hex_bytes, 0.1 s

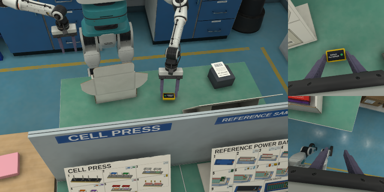R -402 1120 1150, 0 100 0, -98 0 -21, 58. L 181 1231 917, 1 94 -34, -100 0 -3, 71. Base. Camera 1272, 3 81 59, 100 -3 0

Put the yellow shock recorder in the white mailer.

8008008008008008008B77BE8647307F881F7E1857800800800
